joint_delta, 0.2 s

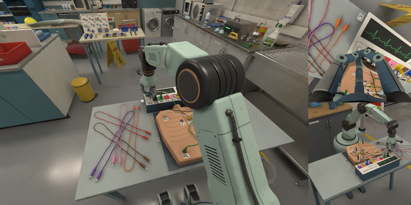R joints -11 29 68 -2 71 101, 565 105 124, 2 0 -100, 0 -100 0, 0, tips 0 -3 146, 6 3 147, -11 5 146. Torso joints 186. Base. Head -13 46. Camera 54 192 587, 68 -16 -72, -22 -97 0

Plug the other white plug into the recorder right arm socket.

R503507504503501497512t500515491i479488485m519490488 B500500500 E500500
